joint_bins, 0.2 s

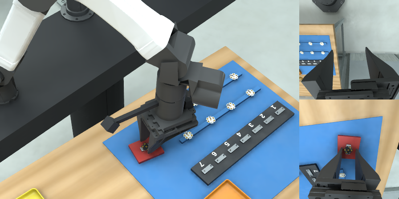R joints 30 28 100 53 90 -43, 368 -158 22, -2 -1 -100, -96 30 2, 31. L joints 0 4 90 86 88 0, 305 296 199, 1 -4 -100, 0 100 -4, 75. Camera 781 -595 874, -44 47 -76, 71 71 3

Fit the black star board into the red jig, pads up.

128 123 125 141 128 128 105 128 128 128 128 128 128 255
